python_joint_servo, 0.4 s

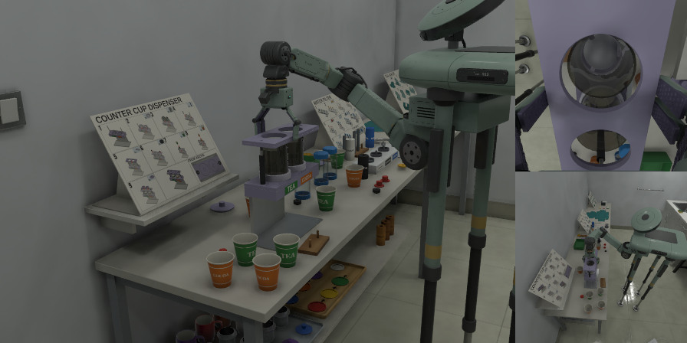R joints 10 116 -66 96 -59 107 -8, 532 317 322, 0 2 -100, 97 26 0, 110. Torso joints 606. Base. Camera -552 1386 682, 71 -64 -29, -68 -73 -4
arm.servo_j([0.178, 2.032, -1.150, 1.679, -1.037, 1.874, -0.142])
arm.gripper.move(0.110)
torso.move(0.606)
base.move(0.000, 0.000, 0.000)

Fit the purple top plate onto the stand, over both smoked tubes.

arm.servo_j([0.182, 2.019, -1.162, 1.701, -1.046, 1.859, -0.135])
arm.gripper.move(0.090)
